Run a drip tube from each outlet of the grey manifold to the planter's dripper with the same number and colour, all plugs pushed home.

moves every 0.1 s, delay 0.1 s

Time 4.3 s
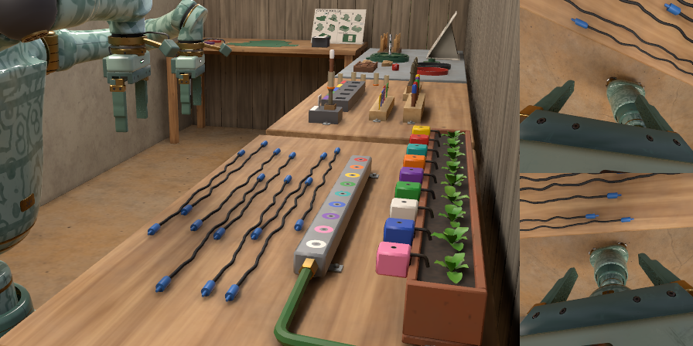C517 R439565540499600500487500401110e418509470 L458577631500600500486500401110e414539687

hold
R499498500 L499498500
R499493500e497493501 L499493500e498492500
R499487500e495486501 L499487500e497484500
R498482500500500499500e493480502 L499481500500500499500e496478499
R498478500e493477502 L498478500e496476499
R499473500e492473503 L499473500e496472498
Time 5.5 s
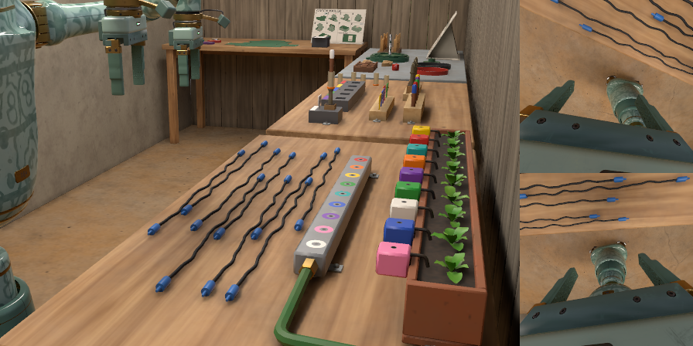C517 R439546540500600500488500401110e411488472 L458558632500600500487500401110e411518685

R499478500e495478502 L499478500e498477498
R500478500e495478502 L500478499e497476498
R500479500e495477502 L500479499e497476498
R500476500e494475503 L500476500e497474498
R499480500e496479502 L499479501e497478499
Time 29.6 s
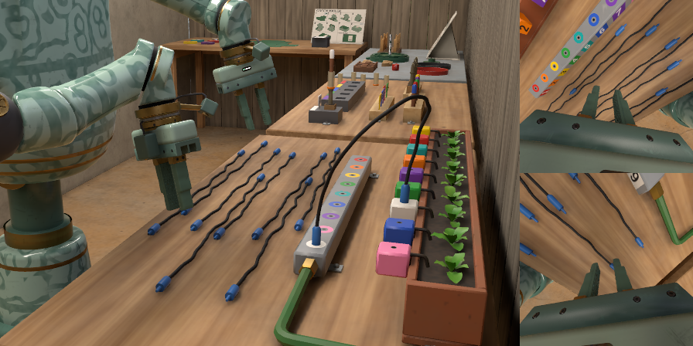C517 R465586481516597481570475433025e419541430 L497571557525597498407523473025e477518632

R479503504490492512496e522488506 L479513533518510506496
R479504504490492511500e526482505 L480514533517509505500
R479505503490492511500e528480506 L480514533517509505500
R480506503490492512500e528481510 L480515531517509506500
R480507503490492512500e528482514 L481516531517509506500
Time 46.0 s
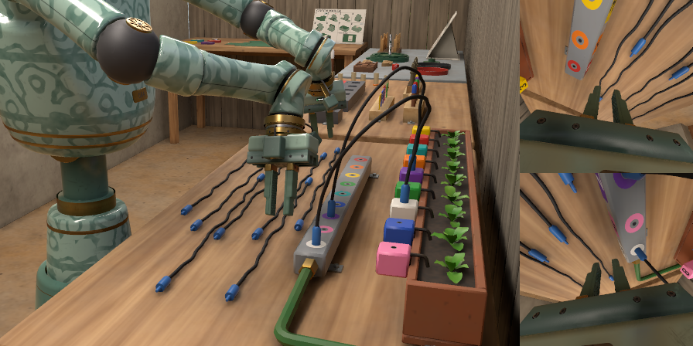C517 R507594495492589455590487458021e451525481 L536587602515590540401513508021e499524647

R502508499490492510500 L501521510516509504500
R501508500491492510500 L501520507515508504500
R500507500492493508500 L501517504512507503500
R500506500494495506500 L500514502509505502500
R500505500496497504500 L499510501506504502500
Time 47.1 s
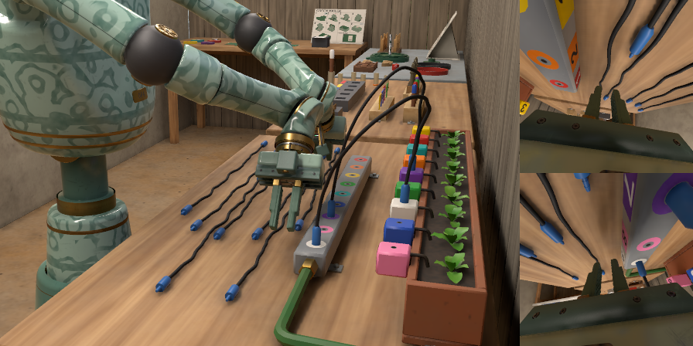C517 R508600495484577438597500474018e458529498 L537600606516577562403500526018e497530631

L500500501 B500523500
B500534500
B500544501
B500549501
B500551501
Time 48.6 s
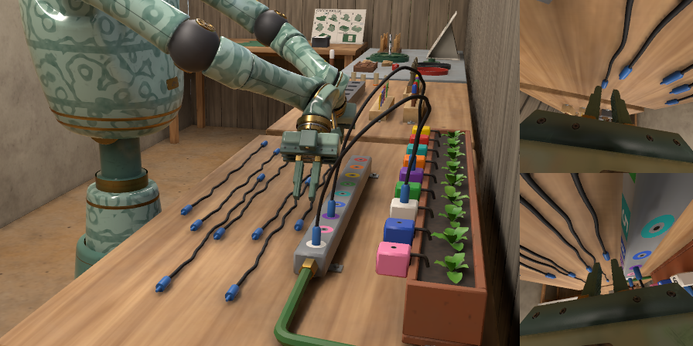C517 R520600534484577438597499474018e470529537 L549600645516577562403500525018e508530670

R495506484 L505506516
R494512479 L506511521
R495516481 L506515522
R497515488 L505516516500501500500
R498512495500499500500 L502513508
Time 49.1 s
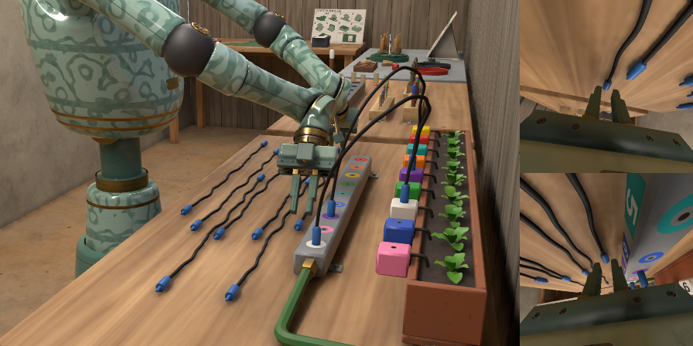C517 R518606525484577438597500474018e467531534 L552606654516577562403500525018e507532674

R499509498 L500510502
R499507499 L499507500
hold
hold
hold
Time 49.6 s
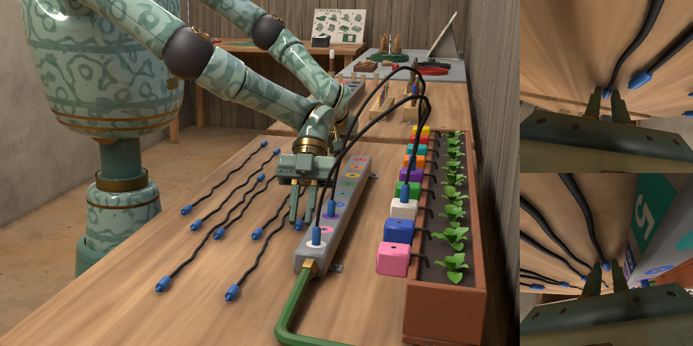C517 R518609525484577438597500475018e467532536 L552609654517577562403500526018e506533673

R500500500500500500482 L500500500500500500482
hold
hold
hold
hold
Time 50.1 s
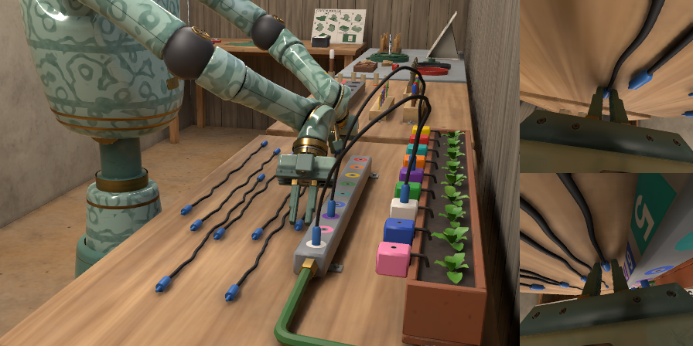C517 R518609525484577438597500475012e467532536 L553609654517577562403500526012e506533673

hold
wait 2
R500492500501502498500 L500491500497498499500
R500484500504504496500 L501480499494497498500
R500477500507506493500 L503468495490495497500
R500474501510508490500 L504462491487492496500
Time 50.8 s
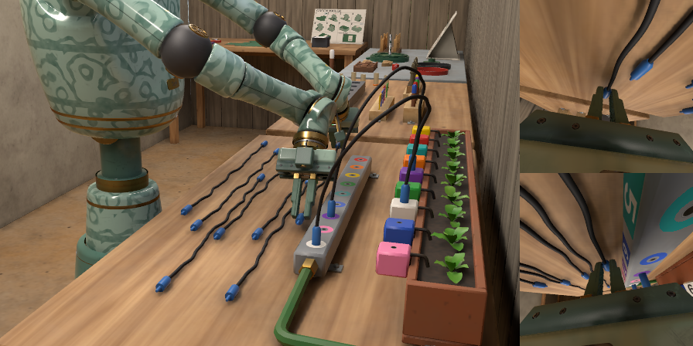C517 R518604525486581442595495470012e466529528 L553602654516581556403504522012e508530680

R501472502511509488500 L506459486485491496500
R503472502511510487500 L508461483484491496500
R503474503511510487500 L509463480484491495500
R504474503512510487500 L510465478484491495500
R505473504512509488500e489486477 L511468475484491495500
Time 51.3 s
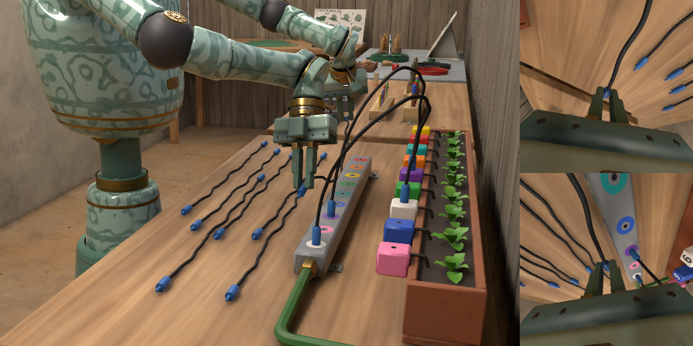C517 R520590526498592461586482452012e459523512 L557582644516593534401516503012e512521688

R506473505511510487500 L512469473483491495500
R507475507511510487500 L512472471483491495500
R508475507512509487500 L513473470483491495500
R509476508512509488500 L513476469484491495500
R509477509511509487500 L514477468484491494500
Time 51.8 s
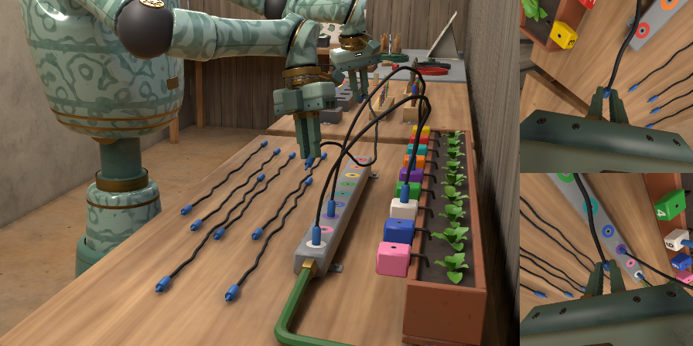C517 R524576529515597480571476434012e453518503 L564568629521598508404522481012e514516687

R511478511511510487500 L514479466484491494500
R513480512512510487500 L514481466484492495500
R515484513512509487500 L515483464483492495500
R516488514511509487500 L516486464483491494500
R517495517511509487500 L515489463484491494500
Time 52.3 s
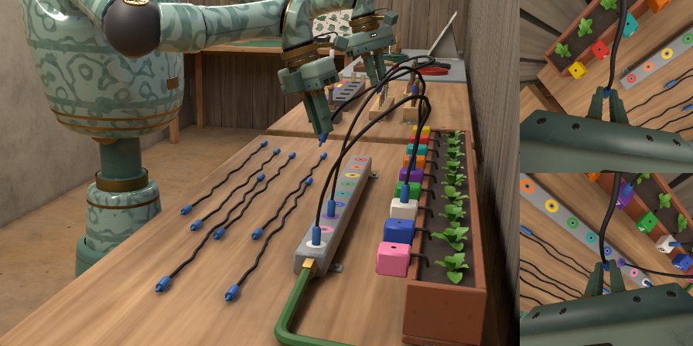C517 R531567536535593496552477418012e449518500 L571558610530594483411521459012e515516680

R517502517511509487500 L515492463484491495500
R515511515511509486500 L516496462484491495500
R512518512511509486500 L516500462483491494500
R509522509511509486500 L515506463483491494500
R506524507511509487500 L514512464483491494500
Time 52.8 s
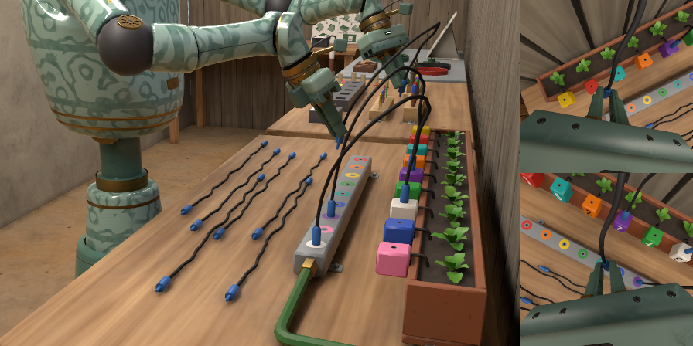C517 R539573543556582506532485406012e445528503 L580556590542583463421513440012e514519669

R503526504511509487500 L512522469484491494500
R502527503511509487500 L510529474485491494500
R501526502510508488500 L507532482486492495500
R500523501508507490500 L503531489488494496500
R499519501505505493500 L501527496492496497500
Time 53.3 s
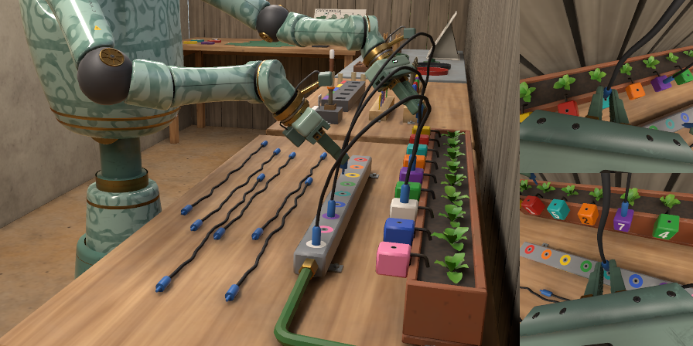C517 R540586544573567510515498401012e435540507 L585570578554567450431501427012e508529662

R498515501 L500520499496498498500
R499509500501501499500 L500510501
L499504501
hold
L499500500
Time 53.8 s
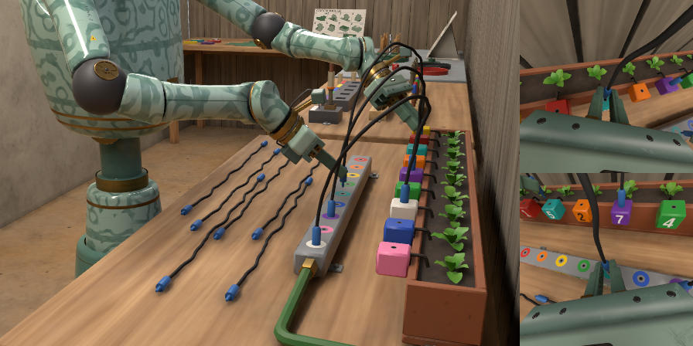C517 R540590544576565510512500401012e433543509 L585575577556564448432500426012e507531661

hold
hold
hold
L499499500
hold
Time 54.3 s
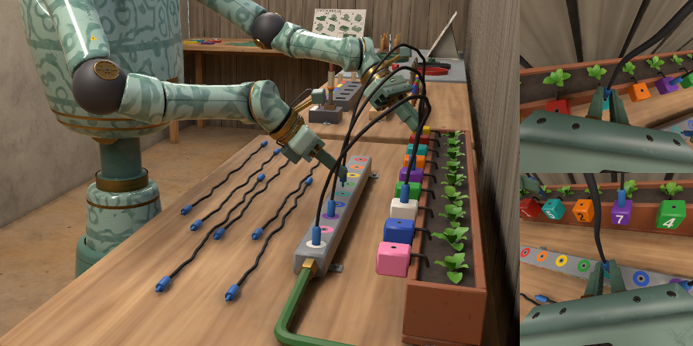C517 R540590544576565510512500401012e433543509 L585575577556564448432500426012e507531661

hold
hold
hold
hold
R500503500 L498500499
R500506500 L497502498
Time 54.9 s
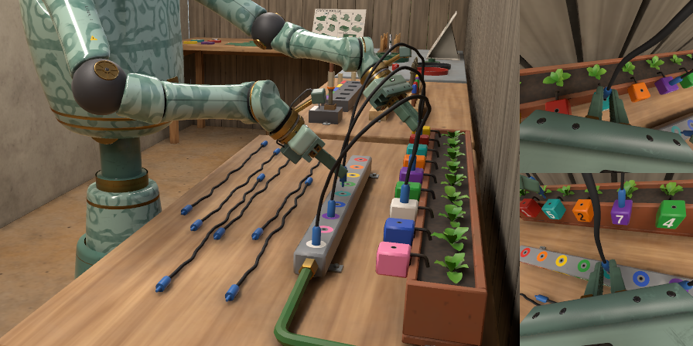C517 R540590544576565510512500401012e433543509 L585575577556564448432500426012e506531661

R499507500 L497503498
R499506500 L499503499
R500506500 L500504500
R500506500 L500506500
R499507500 L499507500
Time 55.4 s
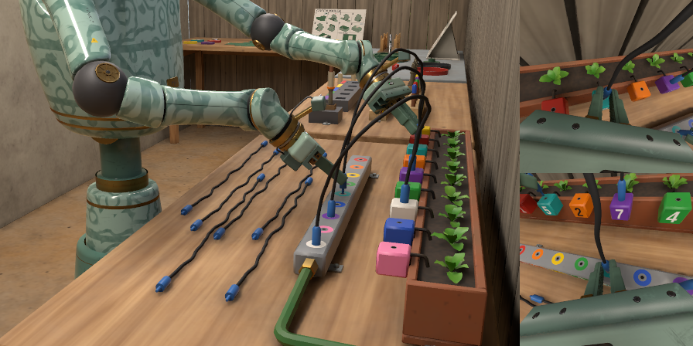C517 R540594544576565510512500401012e433544510 L584578577556564448432500426012e506532660

R499507500 L499507500
R499509500 L500507501
R499511499 L500508500
R499512499 L500510501
R499514499 L500513501
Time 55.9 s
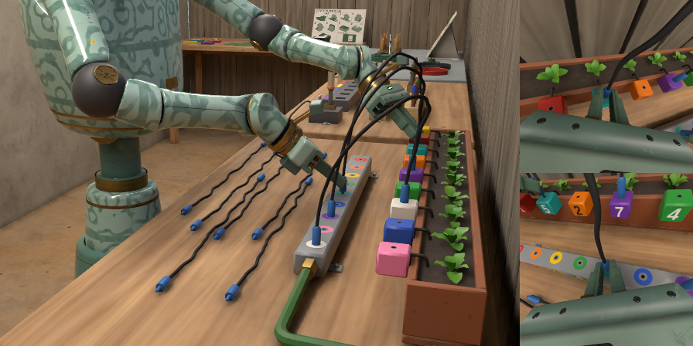C517 R540595544577563510512500401012e433545511 L584579577557563448432500426012e505532659

R500517499 L500515501
R500519499 L500516501
R500521499 L500519501
R499523499 L500521501
R499520499 L500523501
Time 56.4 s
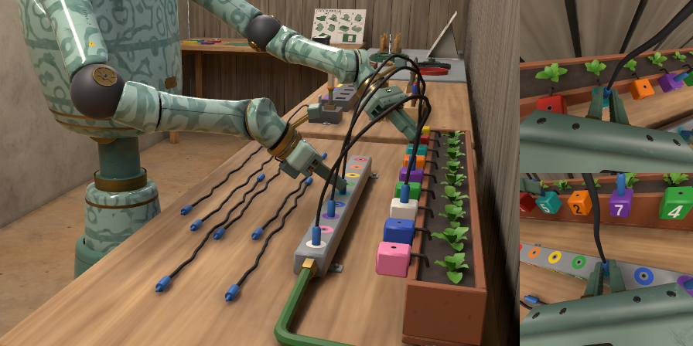C517 R540596544578561510512500401012e432546512 L584581577558561446432500426012e505533658

L500523501
hold
R499519499 L500521502
R499513499 L500515501
R499506500 L500508501
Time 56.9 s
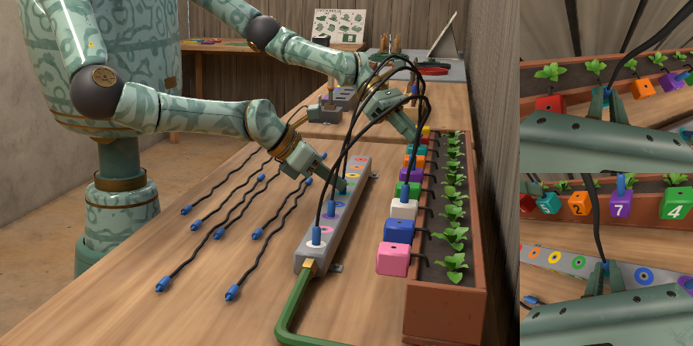C517 R540596544578561510512500401012e432546512 L584581577558561446432500426012e504533658

R499501500 L500502500
R499497500 L500498500e504495501
R499496500 L500497500e503494500
hold
hold
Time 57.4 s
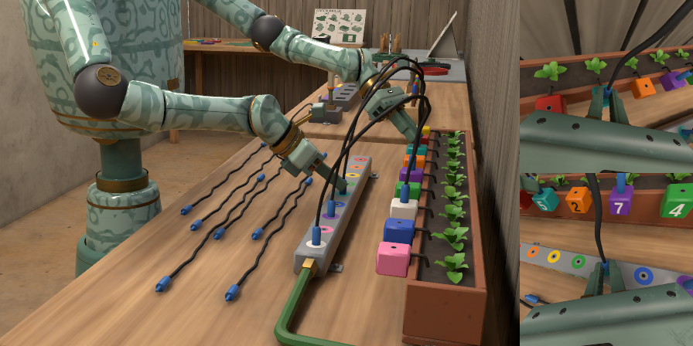C517 R540596544575565510512501401012e433545511 L584581577556565448432500426012e506532659

hold
hold
R499496500499500499516 L499497500500500499516
R499497500
L499498500
L499502502
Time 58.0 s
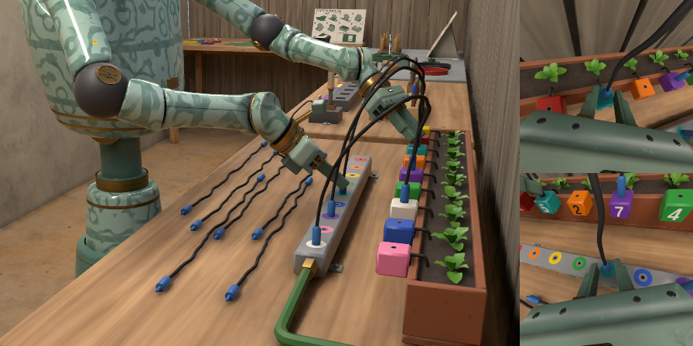C517 R540595544576565509512500401028e433545511 L584580576556564448432500426028e506532659

R499501500
R497500500 L498500502
R495499500 L496498503
R489496499 L491495508
R481492498 L484491515
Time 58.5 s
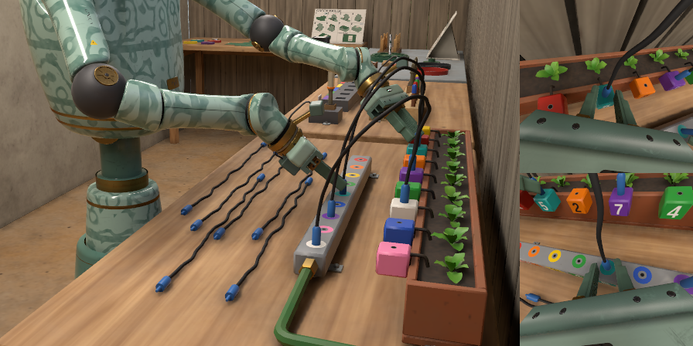C517 R539595544576565509512500401028e431545510 L583580578557564448432500426028e505534662

R471489497500499501500e478493482 L475486524
R465486496499498502500e476489479 L467481530
R467487496496497505500e482486480 L463479533
R473489496494495507500 L464480533500500500500
R478492496492493510500 L465481532502501500500
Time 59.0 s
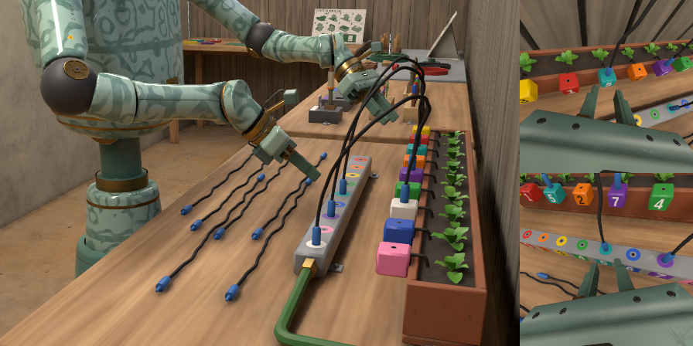C517 R525590542573567509515498401028e422541502 L569573590557564448432500426028e502539681

R480494496491493511500 L468482529504502501500
R480495496490492512500 L471484526508504503500
R480495497490492512500 L474487523512507504500
R481495497490492512500 L477491521515509505500e509480516
R481496497490492513500 L477496520516509505500
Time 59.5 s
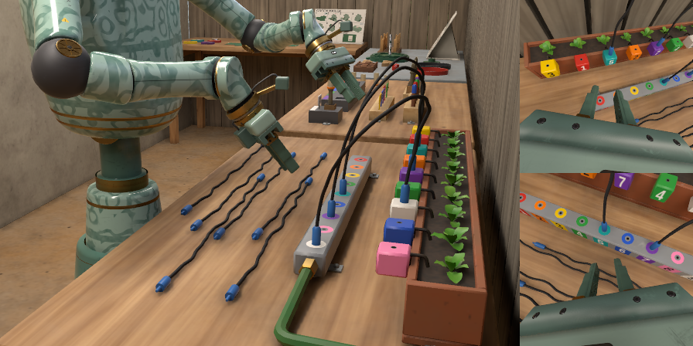C517 R513586540557582505531485406028e423532495 L552564606551572453427507432028e500534700

R481497497490492513500 L477500520517509505500
R480497496490492512500 L477503519517510506500
R480497496491492512500 L478504518517509506500
R481498497491492512500 L478507518517509506500
R482499498490492512500 L479508518517509505500
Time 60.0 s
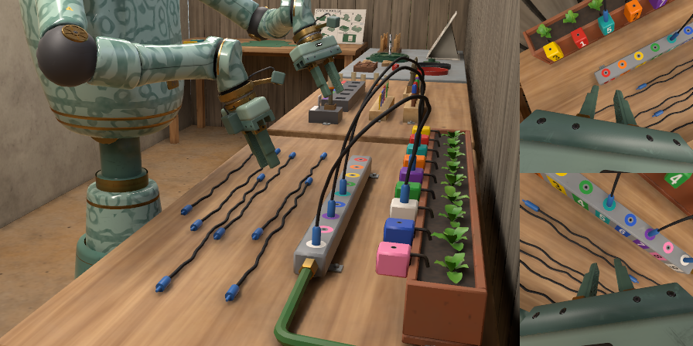C517 R502585538537593497548478415028e427527494 L540565616538588470416519448028e503528703

R482499498490492512497 L479509517517510505497
R481500497490492512497 L479510517517510506500
R481500497490493512500 L480511516517509506500
R481501497491493512500 L479512516517509505500
R482501498491492512500 L480513515517509505500
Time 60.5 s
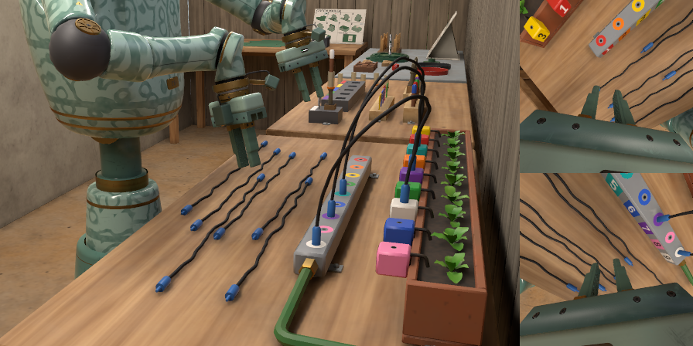C517 R493585537518597484565476428025e432526494 L530570626527596493408524470025e506525701

R481503498490492512500 L481514515517509505500
R482503498490492511496 L481514515517509505496
R482504498490493511500 L481515514516509505500
R483505497490493512500 L482516513516509505496
R483507498490492512500 L483517513517509505500
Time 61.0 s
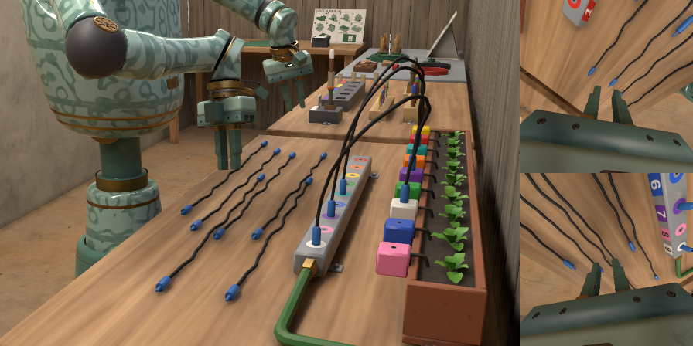C517 R483586536502595468579479442021e438526497 L520578634520596518403522493019e508524696

R484508498491492512500 L484517513517509505500
R485510498491492512500 L484519511516509505500
R487511498490493512497 L484520510516509505500
R489513499490492512500 L486522510517509505500
R491514500491492511500 L489522508516509505500e503503474
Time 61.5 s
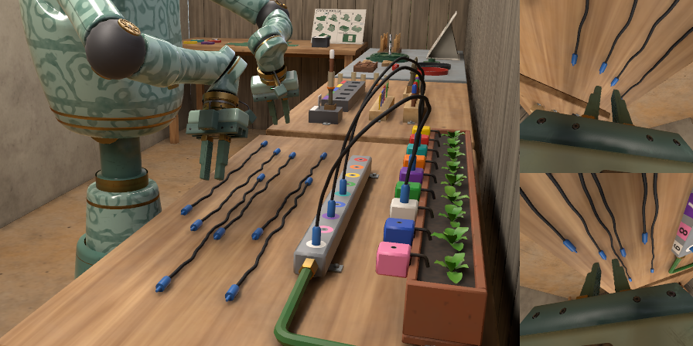C517 R475592535488587451590489458018e445527502 L512588640518588544402512515019e510526686

R493515500492493510500e517503515 L491522506515508505500e502503474
R496513499493495508500e519499514 L493519504512506504500e501503476
R499510499494496506500 L496516502509505503500e499504481
R499508500496497504500 L498511501505503501500e499503487
R499505501 L499506500502502501500e499501493
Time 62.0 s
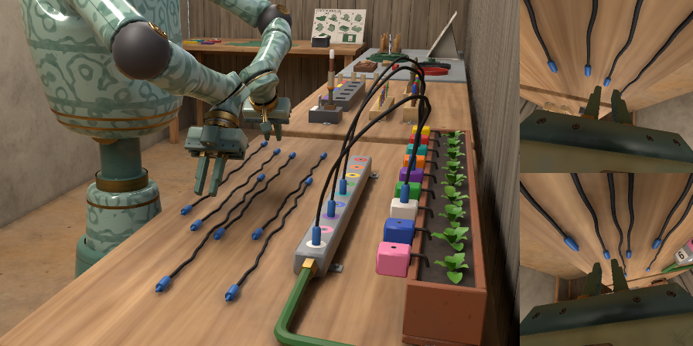C517 R473599534481577439595498469018e452528509 L509598643519577561404501528019e510527675

Le500501498
L500500500500500500500
hold
R499500498 L500499501
R497502491 L502502509
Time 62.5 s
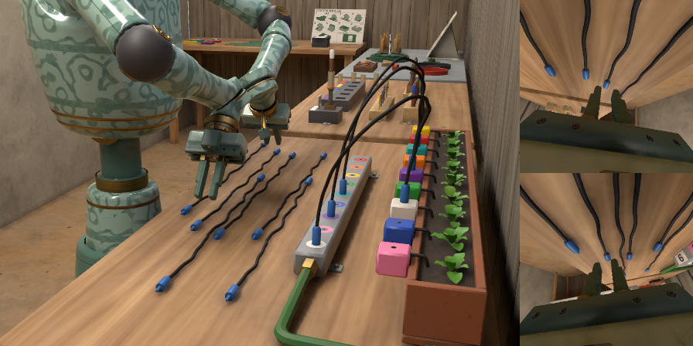C517 R473600534481576438595499469018e452529509 L509600643519576562404500529019e510527674

R495506484501500501500 L504506517
R494512479 L505512523500501500500
R493516478 L506516524
R494516484 L504517518
R497514492500499500500 L501514509
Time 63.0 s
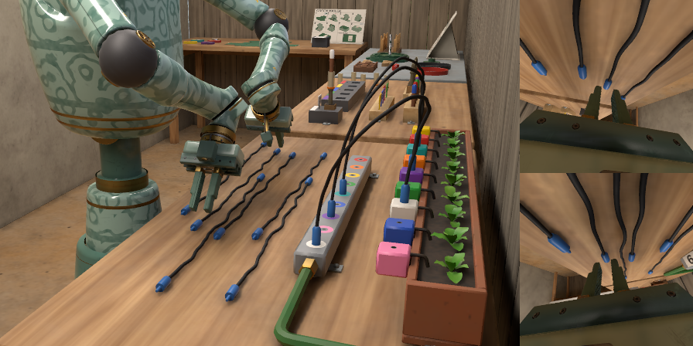C517 R470605525480577439595500469018e444532505 L511605652519577561405500530019e507531684

R499510497 L500511503
R500507499 L500507501
R500503500 L500503500
L500501500
hold
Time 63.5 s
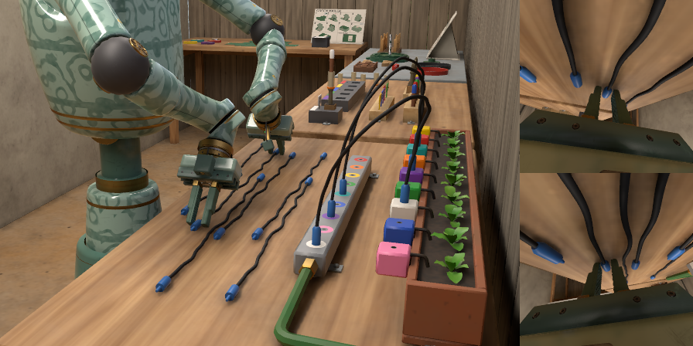C517 R470609524480577439595500470018e443534506 L512609654519577561405500530019e506533684

hold
R500500500500500500482 L499500500500500500480
hold
hold
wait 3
R501490501501502498500 L500491500498499499500
